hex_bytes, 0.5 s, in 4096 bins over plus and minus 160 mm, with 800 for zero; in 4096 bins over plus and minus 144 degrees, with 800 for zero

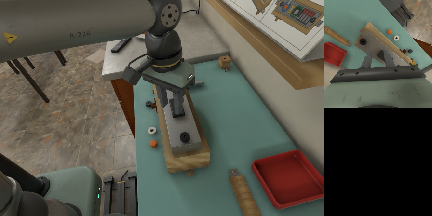R -21 330 329, -1 100 0, -79 -1 62, 34. Camera 524, -10 71 70, 99 13 0

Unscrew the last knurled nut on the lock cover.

90E59993C8067FC8C0B06
